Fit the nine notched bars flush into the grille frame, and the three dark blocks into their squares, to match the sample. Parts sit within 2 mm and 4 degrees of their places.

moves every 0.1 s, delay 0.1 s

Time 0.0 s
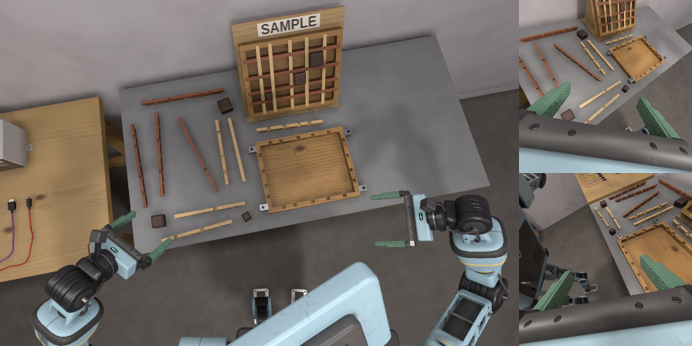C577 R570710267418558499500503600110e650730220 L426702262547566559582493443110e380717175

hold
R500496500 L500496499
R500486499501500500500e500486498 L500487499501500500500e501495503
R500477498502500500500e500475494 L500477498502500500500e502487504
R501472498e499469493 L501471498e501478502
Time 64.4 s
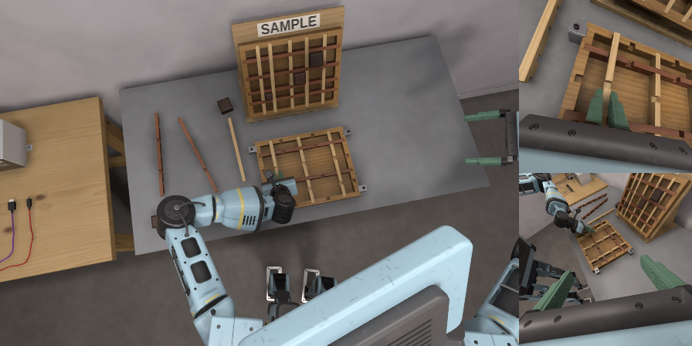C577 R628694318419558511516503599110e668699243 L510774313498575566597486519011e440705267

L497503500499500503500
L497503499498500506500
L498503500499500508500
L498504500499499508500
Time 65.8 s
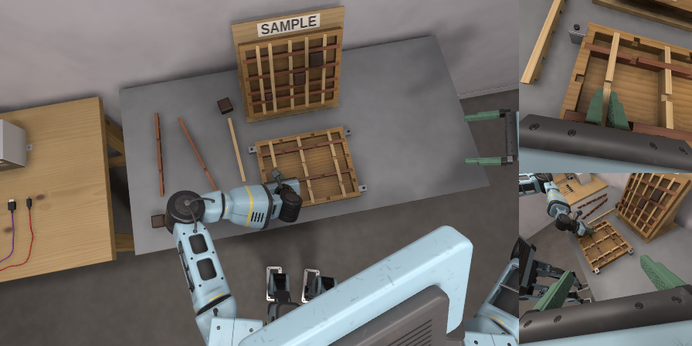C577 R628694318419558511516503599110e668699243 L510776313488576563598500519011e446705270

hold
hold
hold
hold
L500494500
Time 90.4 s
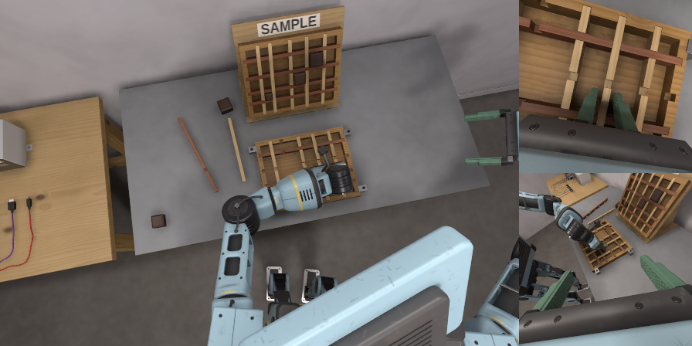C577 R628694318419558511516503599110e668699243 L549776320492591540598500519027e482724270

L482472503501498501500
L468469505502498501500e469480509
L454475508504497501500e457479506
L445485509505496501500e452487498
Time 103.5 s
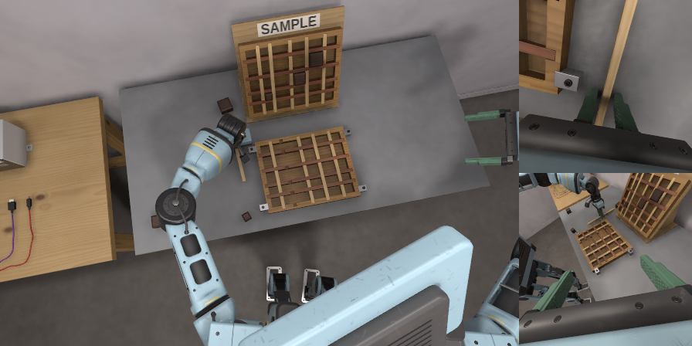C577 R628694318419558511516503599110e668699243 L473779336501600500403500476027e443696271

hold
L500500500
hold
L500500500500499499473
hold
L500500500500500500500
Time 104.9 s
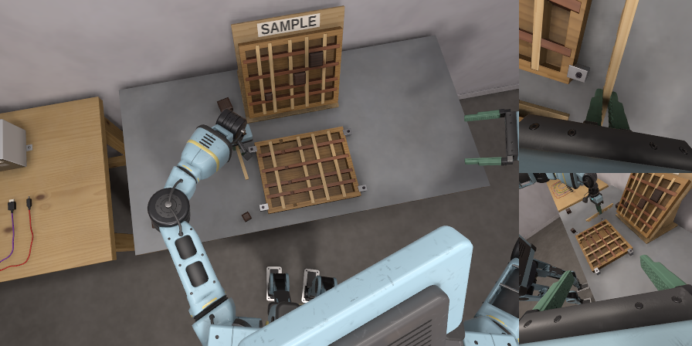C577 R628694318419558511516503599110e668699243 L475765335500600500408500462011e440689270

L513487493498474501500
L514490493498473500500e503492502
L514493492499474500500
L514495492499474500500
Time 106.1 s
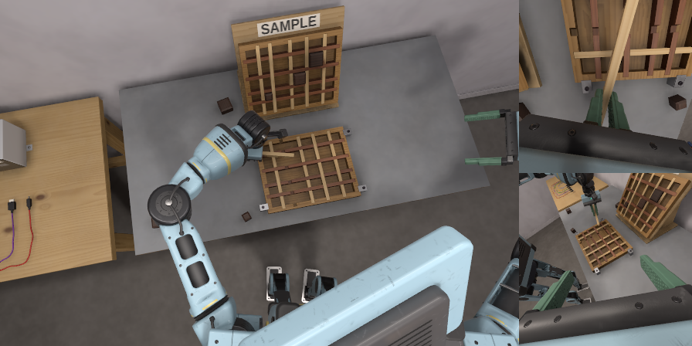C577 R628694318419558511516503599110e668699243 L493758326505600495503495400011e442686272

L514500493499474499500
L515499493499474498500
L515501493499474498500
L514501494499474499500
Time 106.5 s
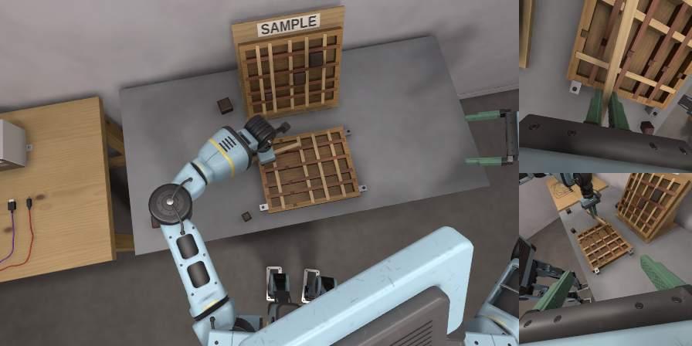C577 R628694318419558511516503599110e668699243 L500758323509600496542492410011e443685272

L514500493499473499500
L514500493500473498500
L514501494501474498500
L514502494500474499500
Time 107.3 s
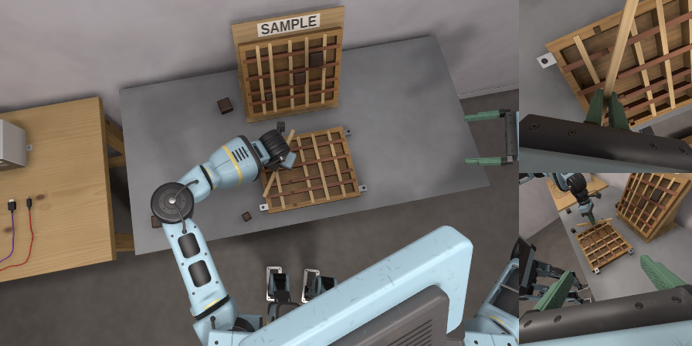C577 R628694318419558511516503599110e668699243 L513759317514599505594488469011e444684273

L513506494501474499500
L512507494501475498500
L511510495501479499500
L508513497500483499500
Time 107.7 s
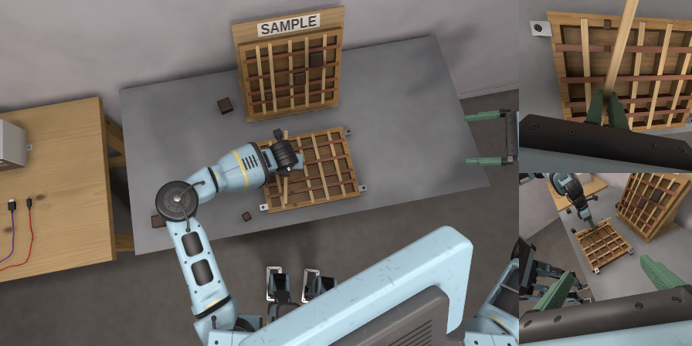C577 R628694318419558511516503599110e668699243 L518762315513599511599486506011e447686274

L504514499500490499500
L501512499
L500507499
hold
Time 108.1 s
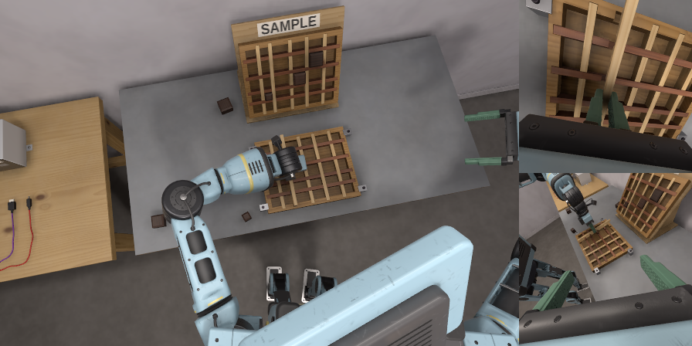C577 R628694318419558511516503599110e668699243 L520767314512598513597486518011e448689274

hold
L501503501
L502506502501500500500
L502507501
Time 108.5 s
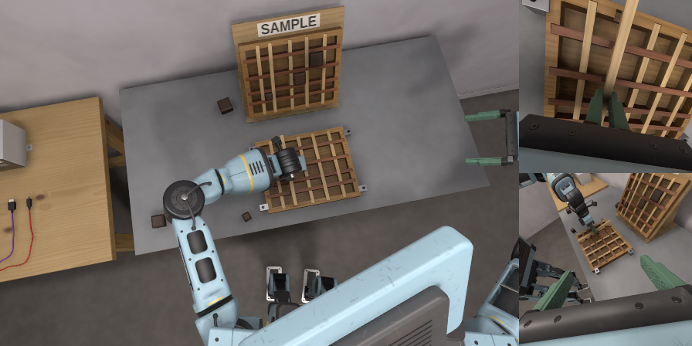C577 R628694318419558511516503599110e668699243 L520769315512598513597486518011e449690274

L501506500
L500504498499500500500
L500503497498500500500
L500505499496500499500
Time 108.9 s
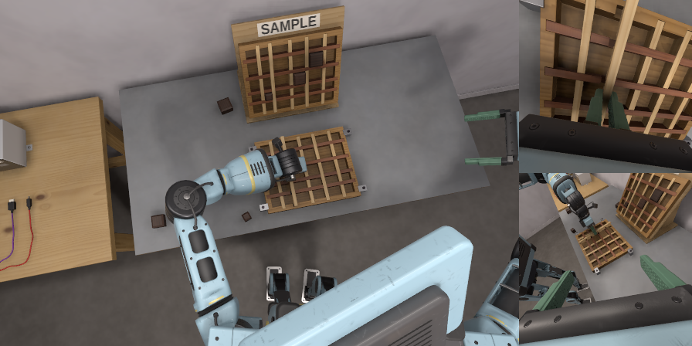C577 R628694318419558511516503599110e668699243 L521771314512599512597486518011e450691275

L501506500495500499500
L501507500495500499500
L500507500495500499500
L499507500
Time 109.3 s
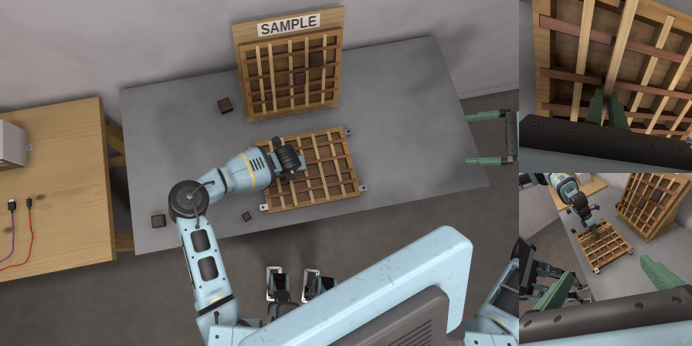C577 R628694318419558511516503599110e668699243 L521774314514599504597486519011e451693275

L499505500
L498503500500500500500
L497502500
L496502500499500503500
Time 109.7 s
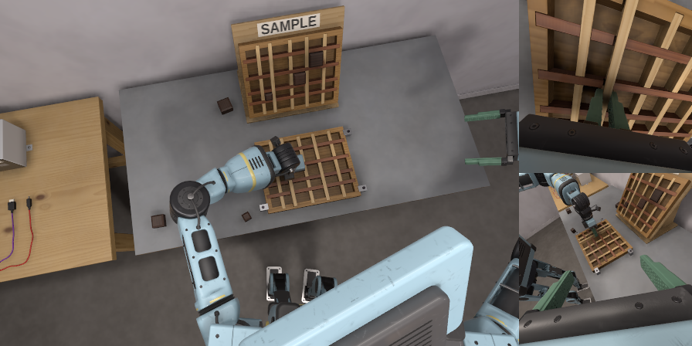C577 R628694318419558511516503599110e668699243 L520775314514599504597485519011e451694275

L497503500499500505500
L498503500499500507500
L498504500499500509500e517495506
L499505500499500507500
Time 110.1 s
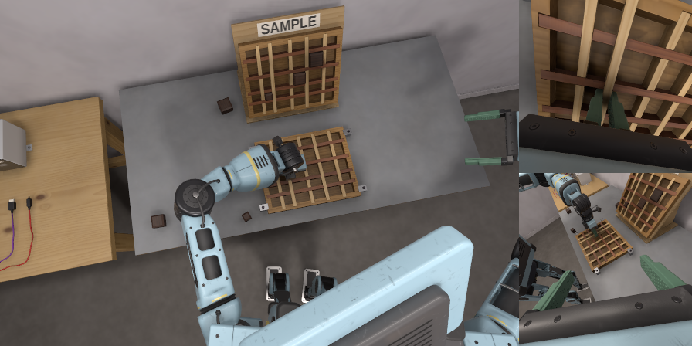C577 R628694318419558511516503599110e668699243 L520776314505600502598495520011e456693277

L499504500499500505500
L499503500
hold
hold
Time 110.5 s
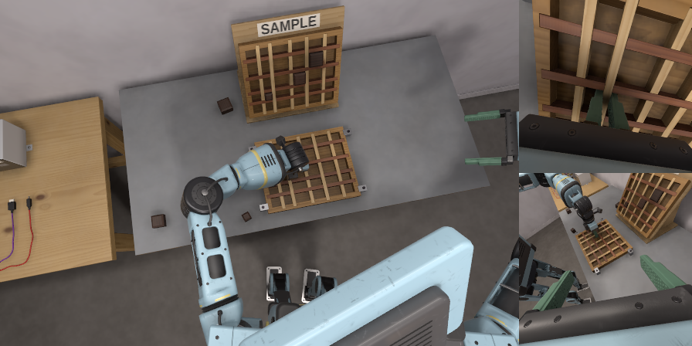C577 R628694318419558511516503599110e668699243 L520777314500600501598500520011e459693277

L500500500
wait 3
L500500500500500500512
hold
hold
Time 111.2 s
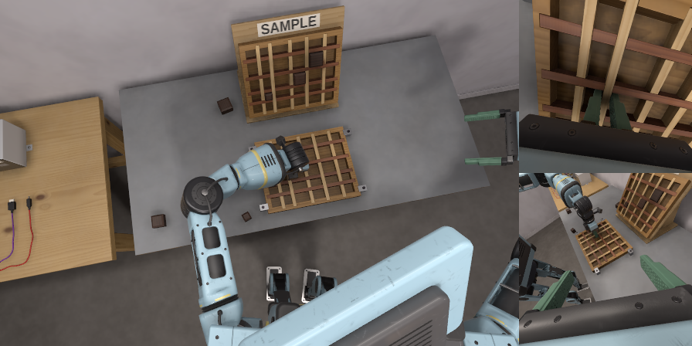C577 R628694318419558511516503599110e668699243 L520777314500600501598500520023e459693277

hold
L500497500
L500490500
L498479499501501500500
L493466495503506500500
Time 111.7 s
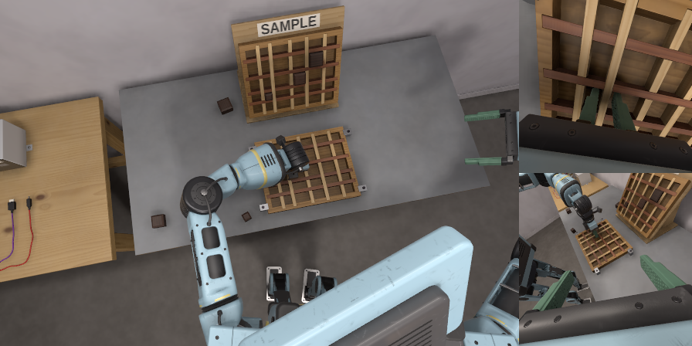C577 R628694318419558511516503599110e668699243 L520774314500600501598500519023e457690277

L487461489506511501500
L480469483510517501500
L475481478511522500500
L474490477512523499500
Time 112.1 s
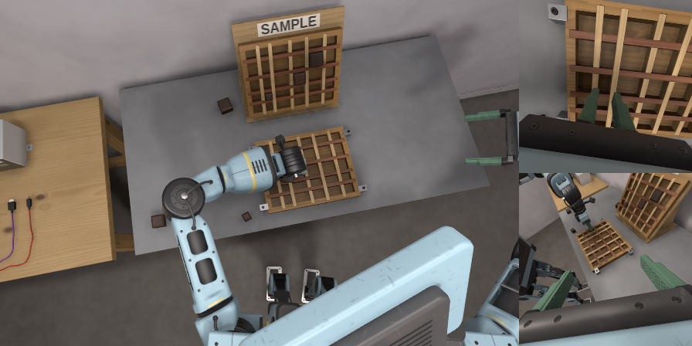C577 R628694318419558511516503599110e668699243 L513760308501599513600499499023e443681272

L475495478512523498500
L476498477512523497500e458498470
L477499476512523495500e457500465
L478499476511523494500
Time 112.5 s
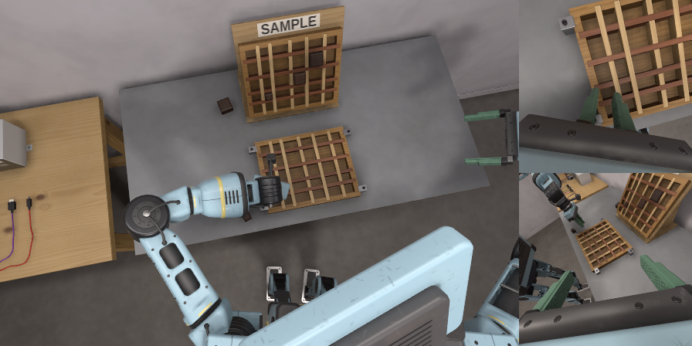C577 R628694318419558511516503599110e668699243 L502757298512595530593500464023e424680258

L478501475510523494500
L478500475510523493500
L479502474508523492500
L480504475507522491500
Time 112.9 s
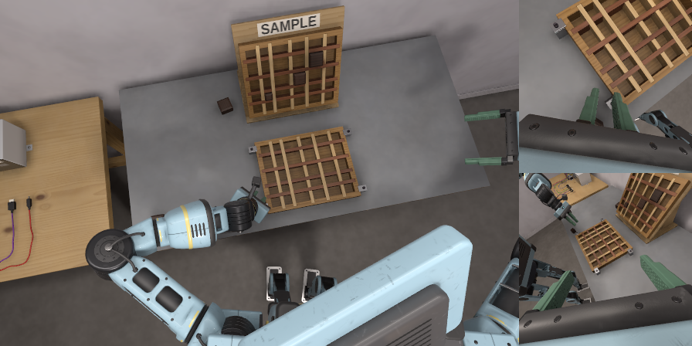C577 R628694318419558511516503599110e668699243 L492757286533587537575500433023e406684235

L482507477507520491500
L485511480505517492500
L489514485504513494500
L494514493503507496500
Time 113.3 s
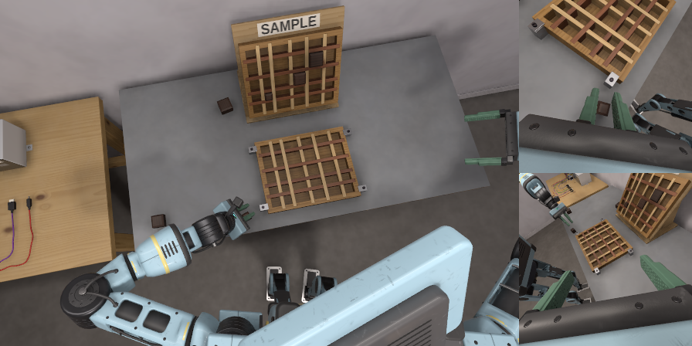C577 R628694318419558511516503599110e668699243 L485761277553578533554499416023e400686216

L498511498
L500506500
hold
hold
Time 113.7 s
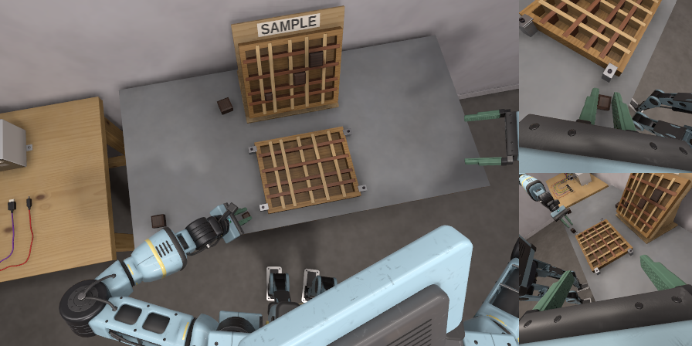C577 R628694318419558511516503599110e668699243 L484765276556576533550500414023e400687216

L500501500499500500519
L500502500
L500503500
L501506499
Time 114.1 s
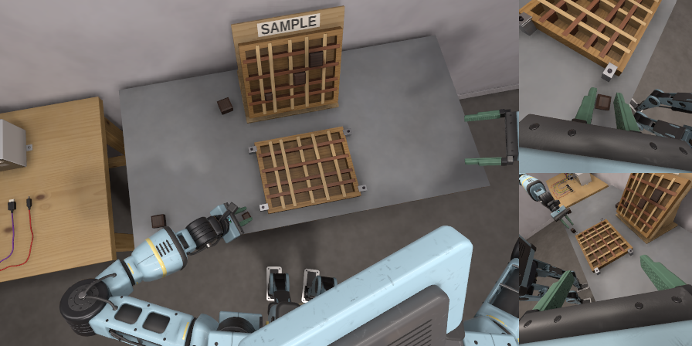C577 R628694318419558511516503599110e668699243 L484765276556576532550499414042e400687217

L501509499
L501514499
L500517499
L500513500e502507504
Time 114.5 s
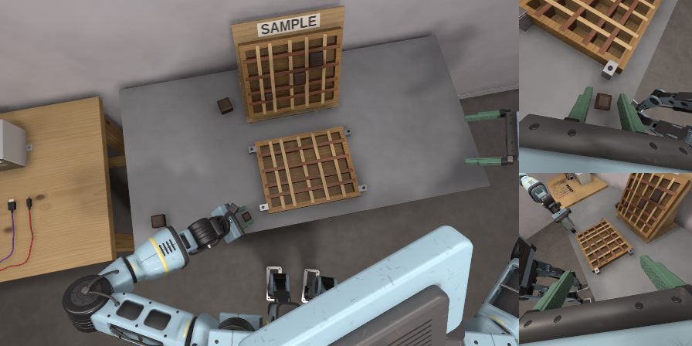C577 R628694318419558511516503599110e668699243 L484770275556576532550499414042e401688220

L500508500
hold
hold
hold
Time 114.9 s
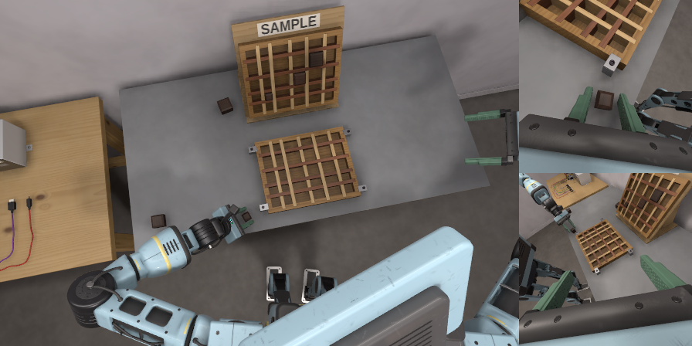C577 R628694318419558511516503599110e668699243 L484773275556576532550499414042e401689220

hold
L500500500501500500460
L500500500501500500460
L500500500500500500461
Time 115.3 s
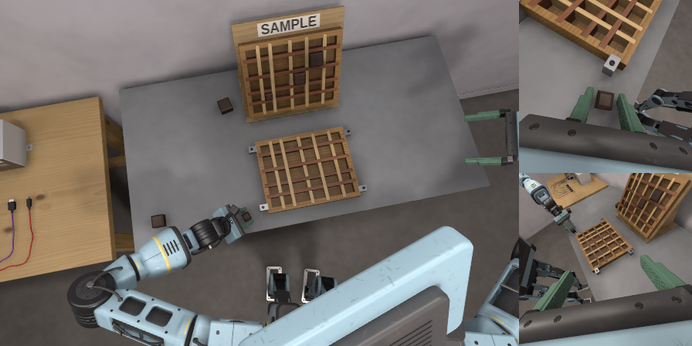C577 R628694318419558511516503599110e668699243 L484773275556576533550500414027e401690220

hold
hold
hold
L500496500
L500487500
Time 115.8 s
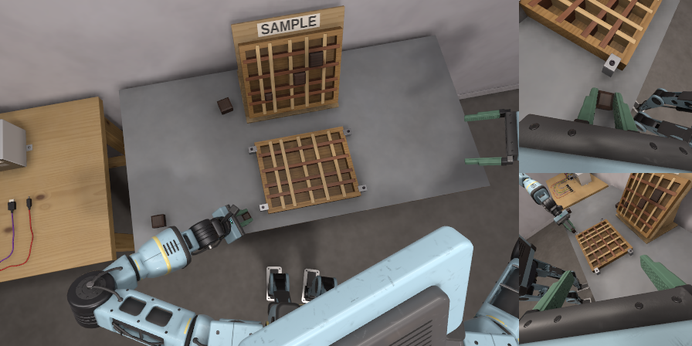C577 R628694318419558511516503599110e668699243 L484773275556576532550500414026e401689220

L502474501
L506460504501502500500
L516457511503505499500
L530465521506508498500
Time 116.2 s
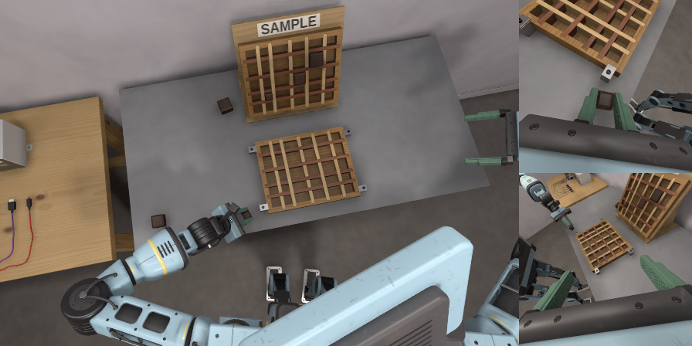C577 R628694318419558511516503599110e668699243 L486759277557576532549501413026e400687217

L541478529508511497500
L546491532509512496500e521500553
L547500532510512495500e526502553
L545507530509512495500
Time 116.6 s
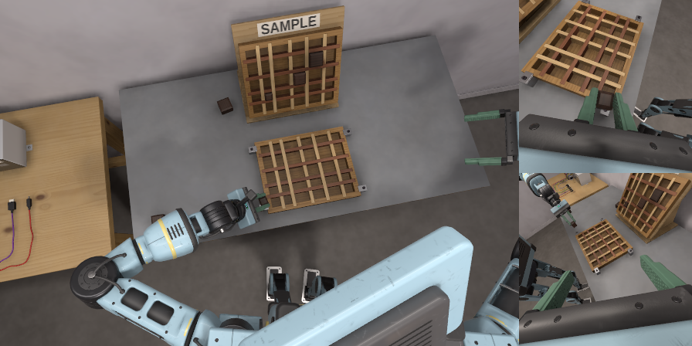C577 R628694318419558511516503599110e668699243 L504752289565569531534510406026e408687238

L536515524507510496500
L523524516505506497500
L511525508
L503519503501501499500
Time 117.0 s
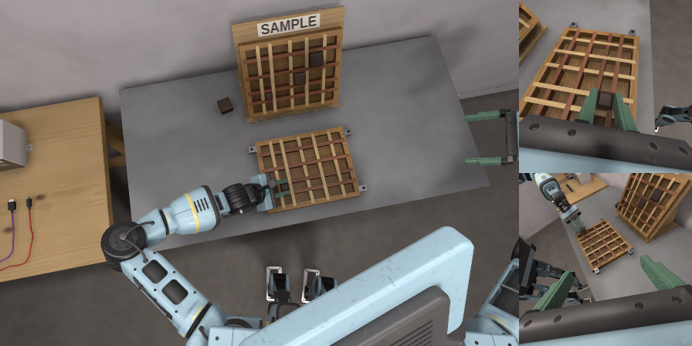C577 R628694318419558511516503599110e668699243 L518759299573563528522517404026e418692251

L499511500
L499505500
hold
hold
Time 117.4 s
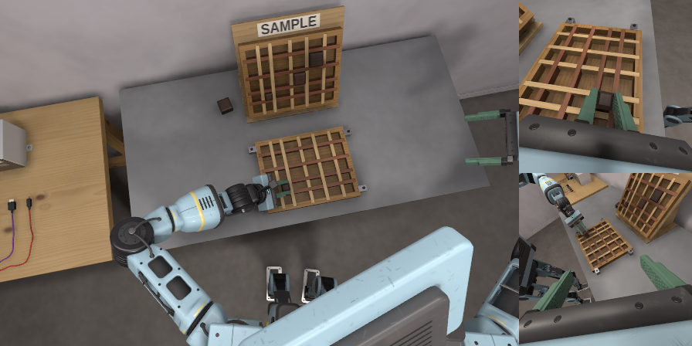C577 R628694318419558511516503599110e668699243 L518763299573562528522518404026e419693252

hold
L500504500500499500500
L499507500
L499507499
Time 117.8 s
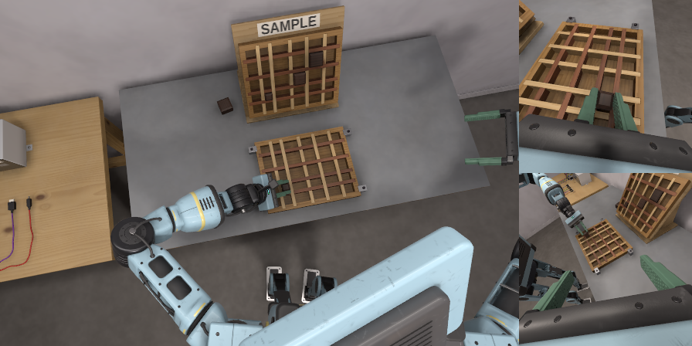C577 R628694318419558511516503599110e668699243 L518765299573562529523518404026e419694252

L500504500
L499503499
L498502497
L499502498495500504500e506487509
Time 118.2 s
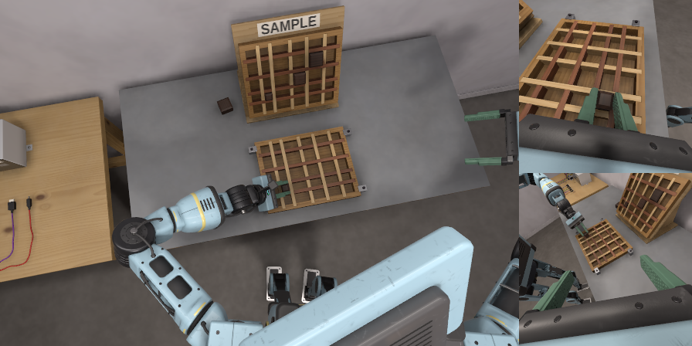C577 R628694318419558511516503599110e668699243 L518766299573562529523518404026e418695251

L500503501489501508500
L501505502487501509500
L501506502488501508500
L500507501492500506500
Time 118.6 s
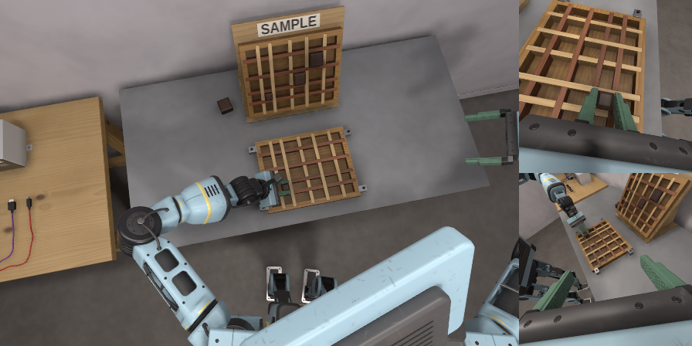C577 R628694318419558511516503599110e668699243 L519768300566573516520504402026e425688259

L500507501495500503500
L500507500498500502500
L499507500
L499506500
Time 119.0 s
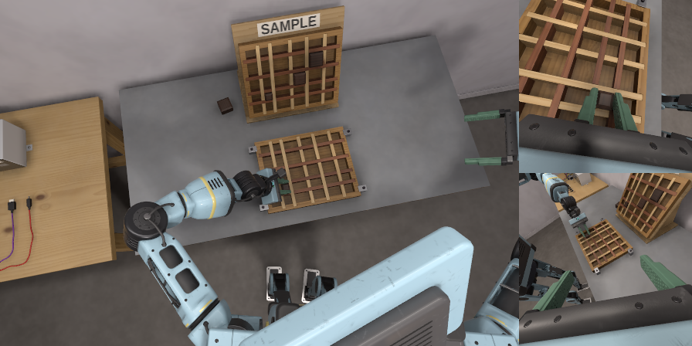C577 R628694318419558511516503599110e668699243 L519771300564576513520501402026e427689261

L499505500
hold
hold
L499501500500500500531
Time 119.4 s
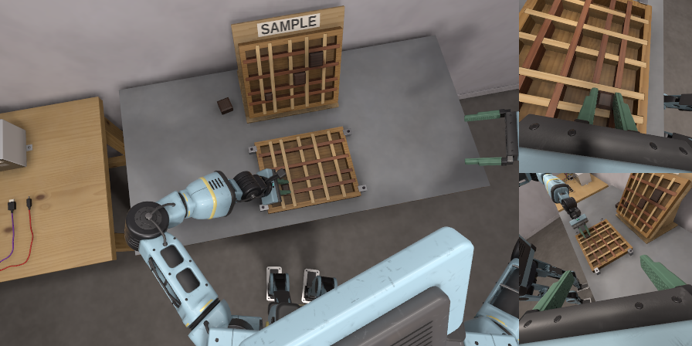C577 R628694318419558511516503599110e668699243 L519772300564576513520500402026e427690261

hold
hold
hold
L501498501500500500500
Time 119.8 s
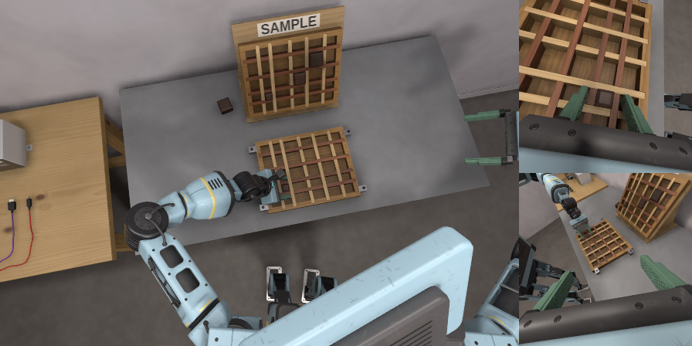C577 R628694318419558511516503599110e668699243 L519772300564576513520500402057e427690261

L501490501
L498481500500499500500
L486471497500494500500
L472467494500489500500
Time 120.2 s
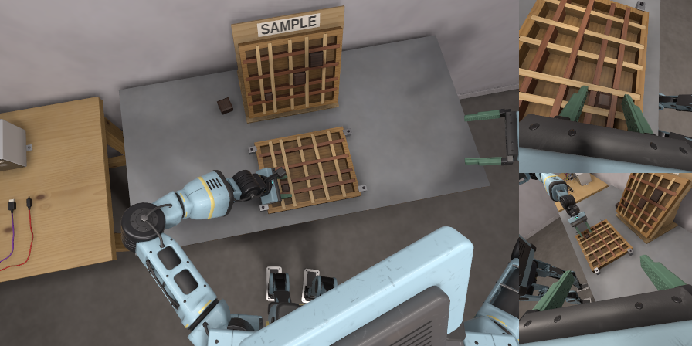C577 R628694318419558511516503599110e668699243 L516764300563576515524500403057e423685258

L459473491500484500500
L450483489500480500500
L445490489500478500500
L444494488500478499500
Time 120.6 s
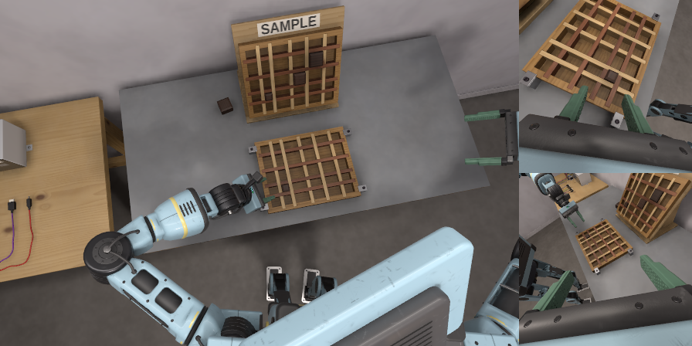C577 R628694318419558511516503599110e668699243 L495755295556576533550500414057e407682236

L444497488500478499500
L444499488500478500500
L443500487500477500500
L443500487500477500500e493507440
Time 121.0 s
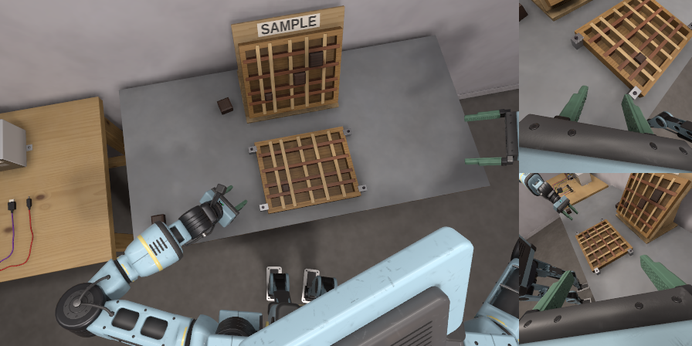C577 R628694318419558511516503599110e668699243 L470754289542576550577500436057e398686208

L443501488500478500500e496508441
L443501487500478500500e502510444
L442499488501478500500
L441504485499477500500
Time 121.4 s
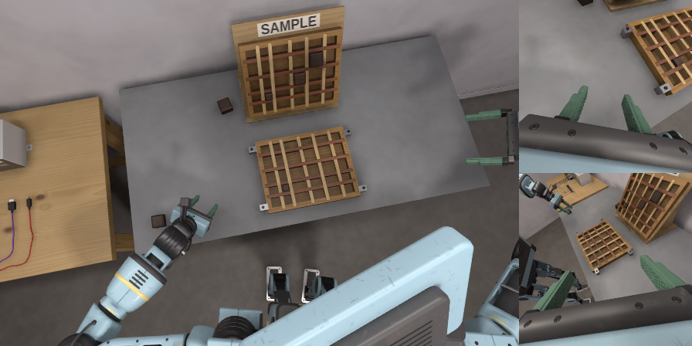C577 R628694318419558511516503599110e668699243 L445754282523575562594500465057e399689183

L442504486500477500500
L442505486500478500500e511508465
L443507486500478500500e511510470
L447509487500479501500e509509477
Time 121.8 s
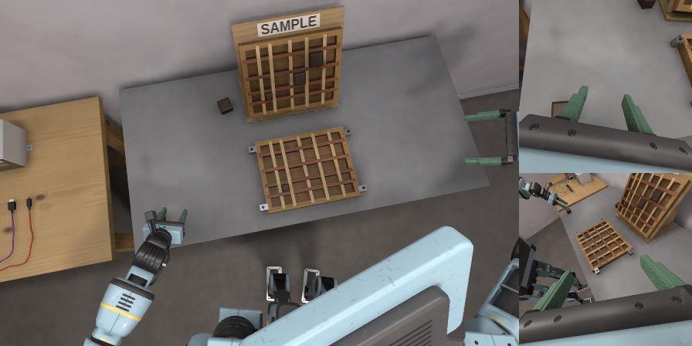C577 R628694318419558511516503599110e668699243 L419757275501575566600499499057e404692168

L457514489500483501500e507511486
L469518492500488500500
L484517496500494500500
L495513499
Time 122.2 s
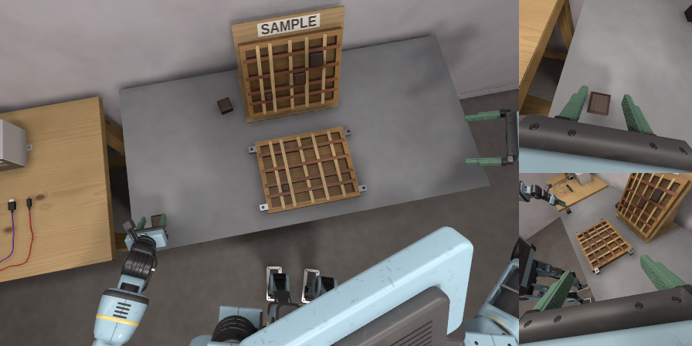C577 R628694318419558511516503599110e668699243 L405764271489575565598499518057e406696164

L500506500
hold
hold
hold
L500506500
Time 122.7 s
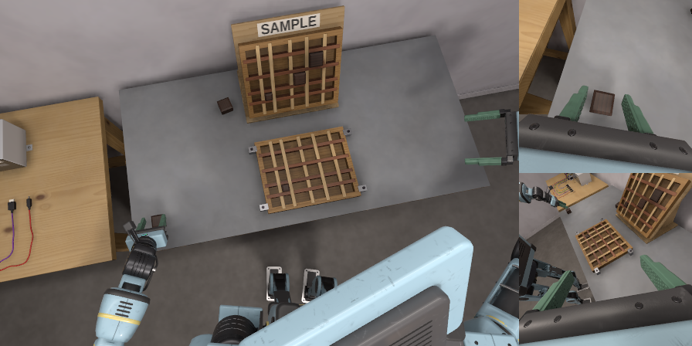C577 R628694318419558511516503599110e668699243 L405765271489575565598500518057e406697164

L500512500501500501500
L500514500
L500514500
L500512500
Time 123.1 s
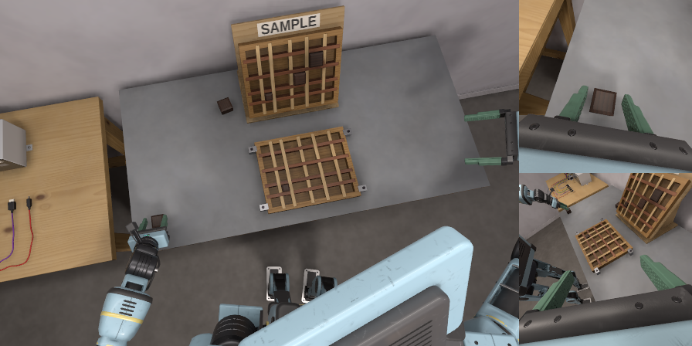C577 R628694318419558511516503599110e668699243 L405770271488575565598500518057e406700165

L500508500
hold
hold
hold
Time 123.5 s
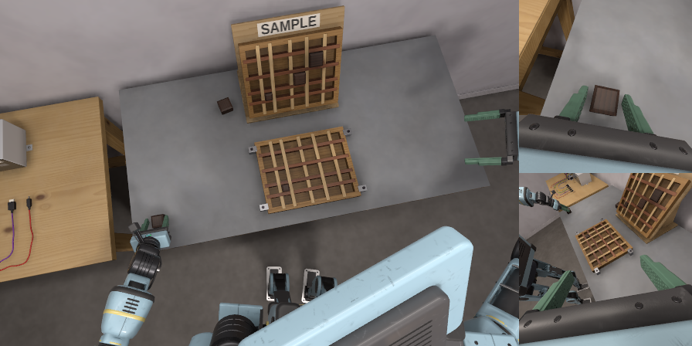C577 R628694318419558511516503599110e668699243 L405773271488575565598500518057e406701166

L500500500500500500460
L500500500500500500460
L500500500500500500460
L500500500500500500490
L500495500500500500490
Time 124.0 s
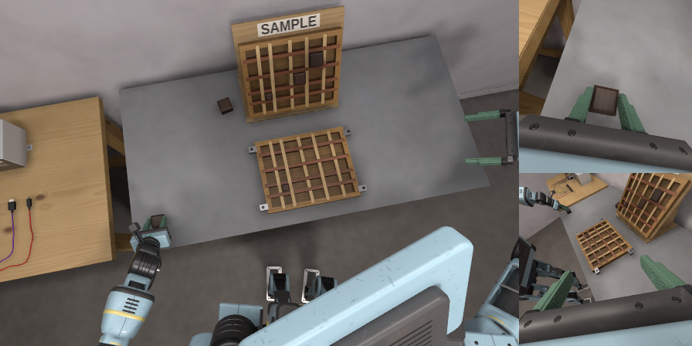C577 R628694318419558511516503599110e668699243 L405773271488575565598500518041e406701166

L500486500500500500490
L506475503
L516464509500500499500
L528464516501500499500
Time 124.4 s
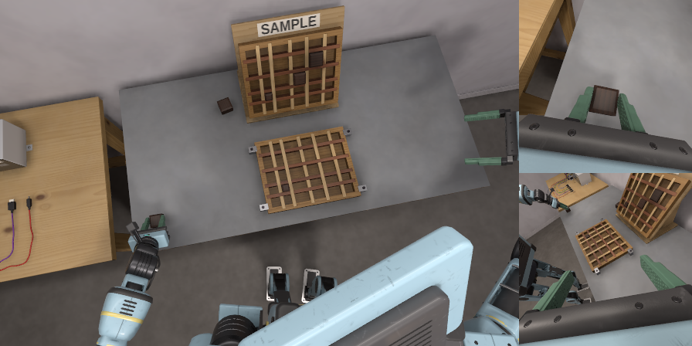C577 R628694318419558511516503599110e668699243 L407765272488575565598500518041e406697165

L541473523
L549481526502500499500e491510534
L552487526502499499500e486496547
L554491524502499499500e484476565
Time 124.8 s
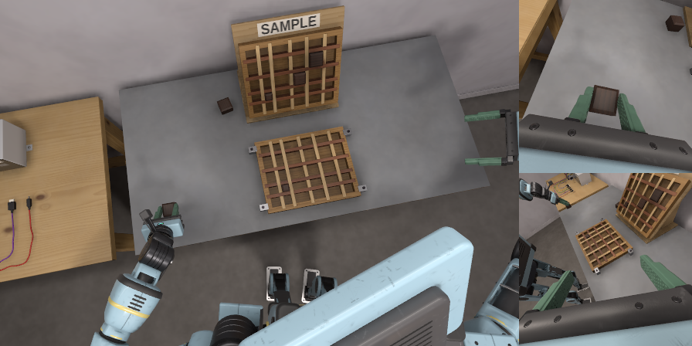C577 R628694318419558511516503599110e668699243 L425754283489573567598498518041e401698180

L556494521502500499500e488465576
L557497520502500498500e498467582
L558500519502500498500e510479584
L559499518502500498500
